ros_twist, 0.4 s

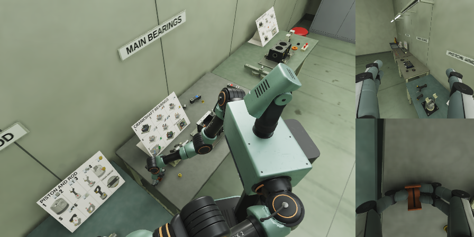R 489 -224 0, -3 -4 -100, -59 -81 5, 18, tips 0 -20 129, 12 15 131, -12 15 130. L 556 352 877, 95 25 -17, 25 -97 -6, 126, tips 0 75 145, 12 -74 147, -12 -74 147. Base. Camera 366 380 1315, -5 -64 -77, -99 15 -7

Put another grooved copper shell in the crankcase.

right_twist: {linear: {x: 0.001, y: 0.001, z: 0.012}, angular: {x: 0.01, y: -0.01, z: 0.00}}
right_gripper: {position: 0.004}
right_thumb: {thumb_x: 0.000, thumb_y: 0.000, thumb_z: 0.000}
right_index: {index_x: 0.000, index_y: 0.000, index_z: 0.000}
right_middle: {middle_x: 0.000, middle_y: 0.000, middle_z: 0.000}
left_twist: {linear: {x: 0.000, y: 0.000, z: 0.000}, angular: {x: 0.00, y: 0.00, z: 0.00}}
left_gripper: {position: 0.126}
left_thumb: {thumb_x: 0.000, thumb_y: 0.000, thumb_z: 0.000}
left_index: {index_x: 0.000, index_y: 0.000, index_z: 0.000}
left_middle: {middle_x: 0.000, middle_y: 0.000, middle_z: 0.000}
cmd_vel: {linear: {x: 0.000, y: 0.000}, angular: {z: 0.000}}
